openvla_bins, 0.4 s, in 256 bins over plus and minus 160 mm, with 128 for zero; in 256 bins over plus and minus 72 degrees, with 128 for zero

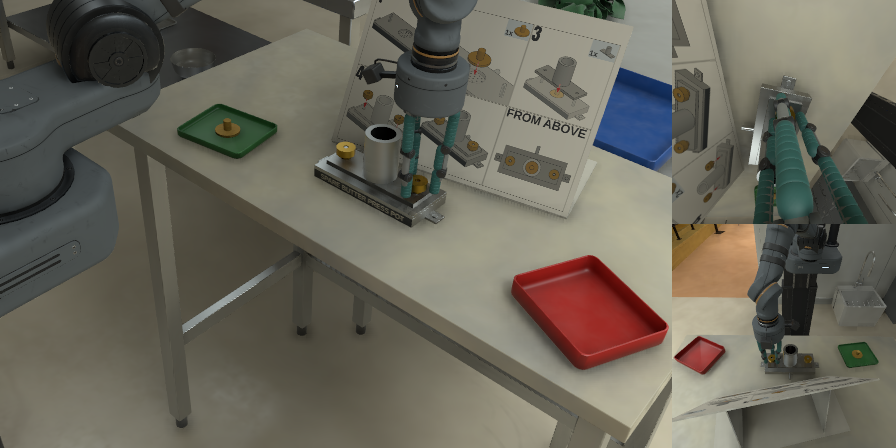R 125 -65 1196, -5 79 61, 27 60 -75, 38. Base. Camera 722, 4 -79 -61

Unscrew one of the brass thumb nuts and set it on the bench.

128 127 129 124 200 183 75 128 128 128
